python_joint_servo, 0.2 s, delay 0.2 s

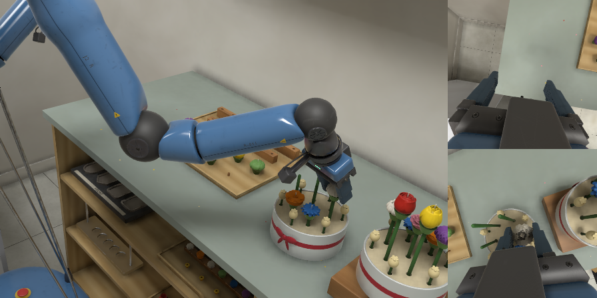R joints 52 23 89 20 -89 -38, 487 -616 159, 49 -8 -87, -18 -98 -1, 40. L joints 4 -12 141 0 -105 -6, 400 238 194, 41 3 -91, -2 -100 -4, 94. Torso joints 705. Base. Camera -297 -1005 739, 63 58 -52, 71 -70 8
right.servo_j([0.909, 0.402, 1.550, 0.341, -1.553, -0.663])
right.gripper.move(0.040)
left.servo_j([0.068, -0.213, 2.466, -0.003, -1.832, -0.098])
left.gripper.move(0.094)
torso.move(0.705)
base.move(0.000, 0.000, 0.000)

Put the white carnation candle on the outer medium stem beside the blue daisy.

right.servo_j([0.909, 0.398, 1.539, 0.342, -1.537, -0.668])
right.gripper.move(0.055)
left.servo_j([0.066, -0.213, 2.465, -0.004, -1.833, -0.097])
